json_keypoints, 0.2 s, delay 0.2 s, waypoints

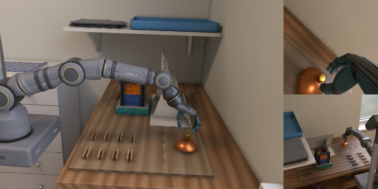R 722 56 895, 0 -1 -100, 99 -10 0, 32, tips 13 17 104, 20 62 105, 6 61 105. Base. Camera 601 -832 1344, -6 94 -34, 100 7 3
{"arm": {"points": [722.7, 56.4, 1015.3, 696.2, 58.3, 895.4, 748.1, 53.1, 895.2], "thumb": [12.5, 16.8, 104.1], "index": [20.1, 61.7, 105.2], "middle": [5.7, 61.4, 105.1]}, "base": [0.0, 0.0, 0.000]}

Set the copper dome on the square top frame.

{"arm": {"points": [723.0, 57.3, 1011.5, 696.5, 60.2, 891.7, 748.5, 54.5, 891.4], "thumb": [12.4, 16.0, 104.1], "index": [20.5, 61.7, 105.2], "middle": [5.7, 61.3, 105.1]}, "base": [0.0, -0.7, 0.000]}
